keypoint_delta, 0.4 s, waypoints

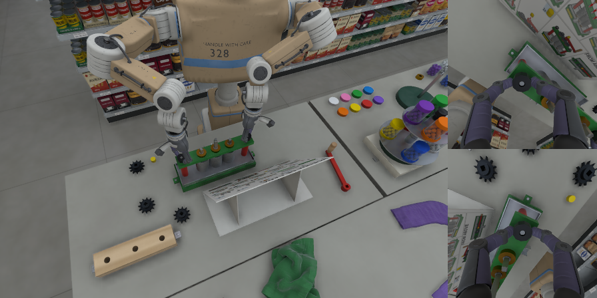R -134 772 456, 0 100 0, -72 0 70, 26, tips 0 -21 145, 0 21 146. L 121 771 562, 0 100 0, -43 0 -90, 26, tips 0 21 145, 0 -22 146. Base. Camera 944, 3 84 54, 100 -3 0

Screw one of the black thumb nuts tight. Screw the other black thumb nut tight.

R501499500487500508511500491t500530485i500455473 L501499500503500515496500486t500467483i500545472 B500500501
